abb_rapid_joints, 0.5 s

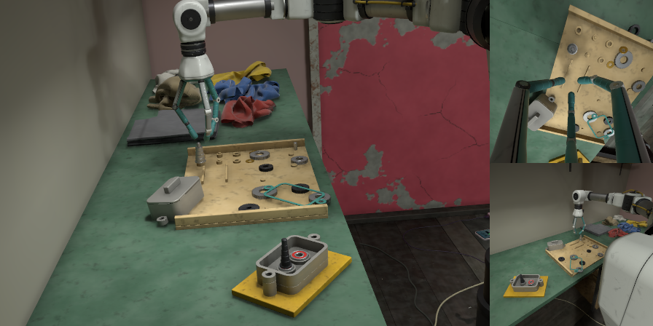R joints 96 43 -93 56 -88 90 18, 683 -327 119, -1 1 -100, -100 8 1, 30, tips 0 -22 200, 19 11 199, -18 11 199. Torso joints 314. Base. Camera 443 1108 608, 9 -93 -37, -99 -7 -8
MoveAbsJ [96.1,42.6,-92.9,55.9,-87.7,90.4,18.0], vmax, fine, tool0;
g_MoveTo 30.4;
Set_thumb [0.0,-21.8,199.7];
Set_index [19.0,10.6,199.4];
Set_middle [-18.4,10.6,199.3];
Set_torso [313.9];
Set_base [0.0,0.0,0.0];

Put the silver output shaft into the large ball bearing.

MoveAbsJ [93.5,40.9,-92.7,41.8,-88.4,87.6,6.0], vmax, fine, tool0;
Set_thumb [0.0,-21.7,199.7];
Set_index [18.4,10.8,199.3];
Set_middle [-18.4,10.7,199.3];
Set_base [0.1,0.0,0.0];
